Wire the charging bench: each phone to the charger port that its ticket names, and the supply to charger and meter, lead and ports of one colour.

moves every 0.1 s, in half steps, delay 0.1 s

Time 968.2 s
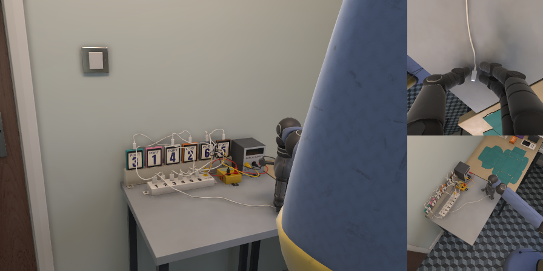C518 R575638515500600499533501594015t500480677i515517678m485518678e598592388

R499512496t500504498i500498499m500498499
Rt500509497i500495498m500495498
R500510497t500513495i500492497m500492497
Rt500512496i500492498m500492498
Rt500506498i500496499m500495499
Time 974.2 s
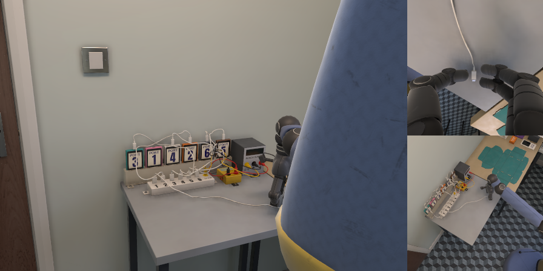C518 R574637516500600500552500585020t500477658i515519660m485519660e600591389

Rt500501500i500500499m500499500
Ri500501500
Rt500501501m500501501
Ri500501501
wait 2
R499504498
R499512498
R499518498
R499520498502500499500
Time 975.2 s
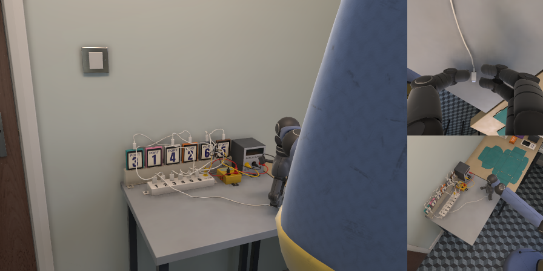C518 R574639516500600500552500585018t500479659i515520660m485519660e599591389

R500518497
R500512497
hold
hold
hold
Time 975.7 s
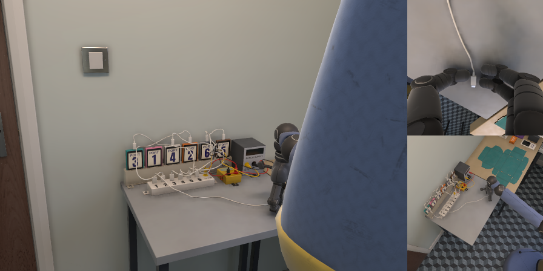C518 R574643516500600500552500585018t500479659i515520660m485519660e600592388

R500498497
hold
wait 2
R499498498500498500500
R496504498500496500500
R495508496500494500500
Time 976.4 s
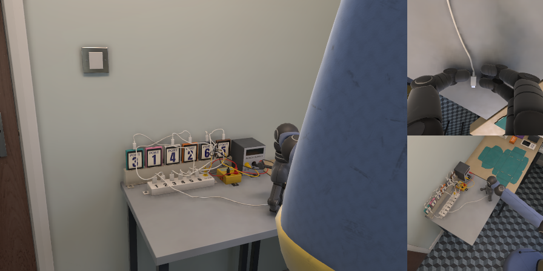C518 R574643516500600500551500586018t500479659i515520660m485519660e599592388

R497512495m500501500
Rt500505500i500496500m500496500
Rt500504501i500496501m500496501
Rt500504501
Rt500503501i500496501m500496501
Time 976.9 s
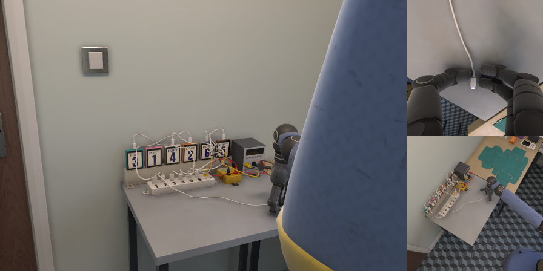C518 R573643516500600501549499587011t500483658i515517659m485516659e599591388

hold
Rt500501500i500499500m500499500
Rt500504498i500497499m500496499
Rt500507496i500495497m500494497
Ri500495498
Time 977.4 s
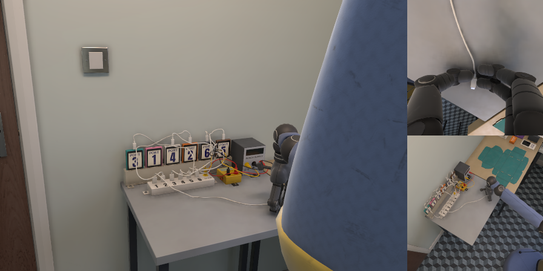C518 R573644517500600500549500587006t500485657i515513658m485513658e599591389

Rt500507497i500495498m500493498
Ri500497500
hold
hold
R501510494
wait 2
R501502494t500507497i500498499m500491498
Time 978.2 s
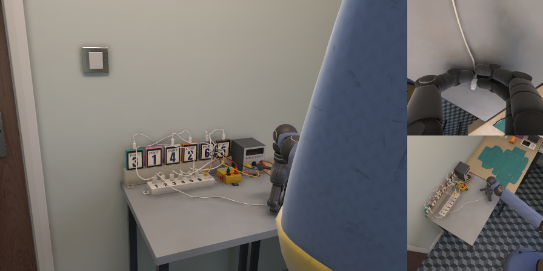C518 R573644516500600500549500587002t500486657i515508657m485514658e599591389

R501494494
R501486494
R499480496t500508496m500490497
R500474497
R500476497
